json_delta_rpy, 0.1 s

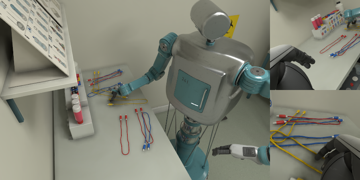R 301 -521 16, 37 -37 -85, -70 -71 0, 47, tips 15 5 123, 15 89 124, 6 44 75. L 292 327 250, -18 -34 -92, -64 75 -15, 96, tips 15 12 123, 21 -106 124, 4 -106 125. Base. Camera 884 410 978, -51 -58 -64, -75 66 0

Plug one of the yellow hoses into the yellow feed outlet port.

{"right": {"position": {"x": 0.9, "y": -0.8, "z": -1.1}, "grip": 0.44, "thumb": {"thumb_x": 0.1, "thumb_y": 3.6, "thumb_z": -3.7}, "index": {"index_x": 0.0, "index_y": -5.9, "index_z": -8.0}}}
